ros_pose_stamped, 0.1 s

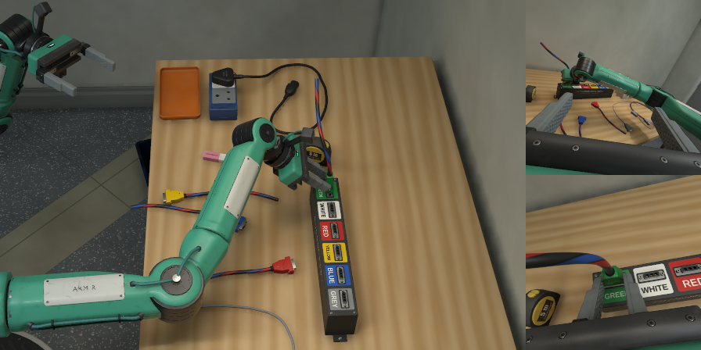R 864 -357 112, 61 -42 -67, -58 -82 -2, 27. L 529 13 325, 33 -94 -7, -93 -34 16, 110. Camera 27 -1163 1429, 42 51 -75, 79 -62 2
right_pose: {position: {x: 0.8643, y: -0.3568, z: 0.1117}, orientation: {x: 0.870, y: -0.281, z: 0.388, w: 0.116}}
right_gripper: {position: 0.0273}
left_pose: {position: {x: 0.5293, y: 0.0130, z: 0.3248}, orientation: {x: 0.629, y: -0.374, z: 0.523, w: 0.437}}
left_gripper: {position: 0.1100}

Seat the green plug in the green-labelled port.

right_pose: {position: {x: 0.8641, y: -0.3572, z: 0.1017}, orientation: {x: 0.874, y: -0.281, z: 0.378, w: 0.116}}
right_gripper: {position: 0.0000}
left_pose: {position: {x: 0.5299, y: 0.0127, z: 0.3246}, orientation: {x: 0.629, y: -0.374, z: 0.523, w: 0.437}}
